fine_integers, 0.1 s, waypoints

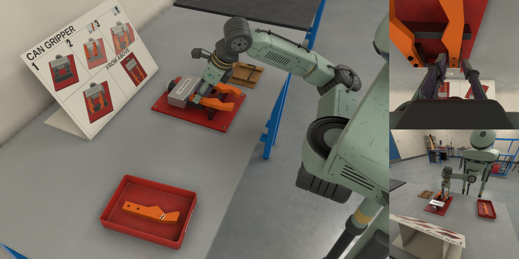R 663 -113 82, 41 11 -91, -26 97 0, 36. Base. Camera 185 507 712, 44 -55 -71, -79 -62 -2
66269,-11283,8243,-3496,26859,830,3599,0,0,0

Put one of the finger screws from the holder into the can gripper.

66101,-12687,12243,-2038,27248,1069,3898,-33,2,-1
